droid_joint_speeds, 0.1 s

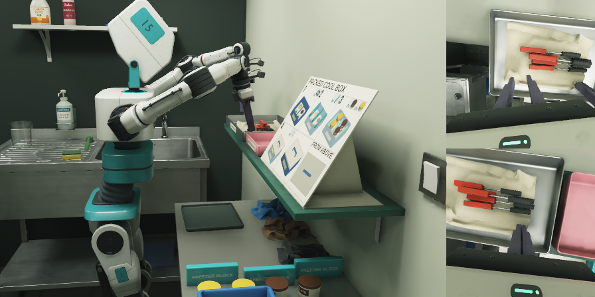R joints 122 24 -99 85 -72 86 -121, 524 -82 358, 25 8 -96, 2 -100 -7, 2. L joints 124 18 -100 63 -65 101 -121, 539 125 401, 9 -1 -100, 24 -97 3, 33. Torso joints 402. Base. Camera 178 -1683 673, 14 96 -24, 99 -14 1

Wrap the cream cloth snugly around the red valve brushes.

[0.01, 0.06, 0.02, 0.11, -0.06, -0.08, 0.03, 1.00, 0.01, -0.14, -0.05, -0.25, 0.02, 0.02, 0.52, 0.74, 0.000, 0.000, 0.000, 0.00]
